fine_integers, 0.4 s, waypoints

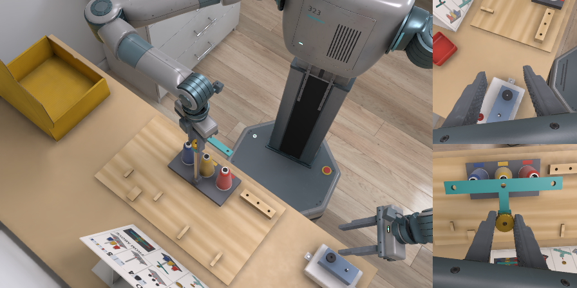R 476 -213 299, 2 0 -100, 36 93 1, 28. L 520 277 260, 20 -54 -82, -94 -35 0, 58. Camera 969 92 1403, -42 -20 -89, -48 88 2
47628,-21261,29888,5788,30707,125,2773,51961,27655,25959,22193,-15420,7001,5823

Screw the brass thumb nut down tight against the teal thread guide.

47664,-21245,29914,19826,24248,184,0,51965,27661,25956,22210,-15412,6998,5823
